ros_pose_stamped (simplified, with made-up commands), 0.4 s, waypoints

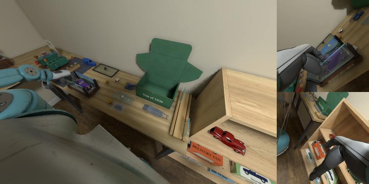R 200 -440 861, 0 1 -100, 77 64 1, 96, tips 15 -12 123, 21 106 124, 4 106 125. L 252 664 894, 14 11 -98, -97 -17 -15, 0, tips 14 -39 122, 23 -52 124, 4 -53 124. Base. Head 35 50. Camera 140 44 1334, 53 37 -77, 57 -82 0
right_pose: {position: {x: 0.2003, y: -0.4396, z: 0.8608}, orientation: {x: 0.425, y: 0.905, z: 0.004, w: 0.001}}
right_gripper: {position: 0.0960}
right_thumb: {thumb_x: 0.0150, thumb_y: -0.0120, thumb_z: 0.1231}
right_index: {index_x: 0.0212, index_y: 0.1056, index_z: 0.1243}
right_middle: {middle_x: 0.0041, middle_y: 0.1063, middle_z: 0.1253}
left_pose: {position: {x: 0.2523, y: 0.6641, z: 0.8936}, orientation: {x: -0.766, y: 0.637, z: -0.019, w: 0.085}}
left_gripper: {position: 0.0000}
left_thumb: {thumb_x: 0.0144, thumb_y: -0.0389, thumb_z: 0.1223}
left_index: {index_x: 0.0226, index_y: -0.0521, index_z: 0.1236}
left_middle: {middle_x: 0.0042, middle_y: -0.0534, middle_z: 0.1241}
base: {forward: 0.0000, left: 0.0000, turn_left: 0.000}
head: {pan: 0.611, tilt: 0.874}

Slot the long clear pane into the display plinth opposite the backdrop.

right_pose: {position: {x: 0.2006, y: -0.4398, z: 0.8606}, orientation: {x: 0.425, y: 0.905, z: 0.004, w: 0.001}}
left_pose: {position: {x: 0.2524, y: 0.6642, z: 0.8823}, orientation: {x: -0.766, y: 0.637, z: -0.019, w: 0.085}}
left_thumb: {thumb_x: 0.0151, thumb_y: -0.0486, thumb_z: 0.1188}
left_index: {index_x: 0.0196, index_y: -0.0511, index_z: 0.1246}
left_middle: {middle_x: 0.0044, middle_y: -0.0502, middle_z: 0.1228}
head: {pan: 0.593, tilt: 0.873}
